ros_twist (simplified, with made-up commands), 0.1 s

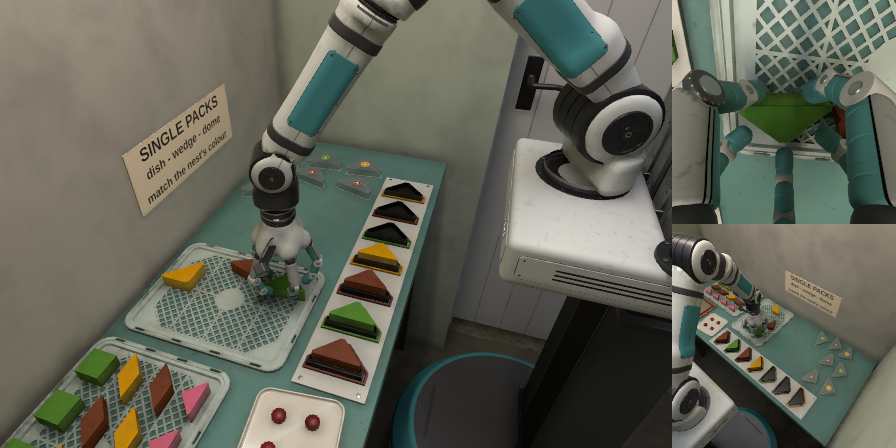R 528 190 39, 0 0 -100, 68 -73 0, 60, tips 0 -38 147, 36 -12 147, 22 31 146, -22 31 146, -36 -12 147. Base. Camera 234 736 662, 26 -74 -62, -94 -33 0

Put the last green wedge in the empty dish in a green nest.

twist: {linear: {x: 0.004, y: 0.000, z: -0.023}, angular: {x: 0.00, y: 0.00, z: 0.00}}
gripper: {position: 0.060}
thumb: {thumb_x: 0.000, thumb_y: 0.000, thumb_z: 0.000}
index: {index_x: 0.000, index_y: 0.000, index_z: 0.000}
middle: {middle_x: 0.000, middle_y: 0.000, middle_z: 0.000}
ring: {ring_x: 0.000, ring_y: 0.000, ring_z: 0.000}
little: {little_x: 0.000, little_y: 0.000, little_z: 0.000}
cmd_vel: {linear: {x: 0.000, y: 0.000}, angular: {z: 0.00}}
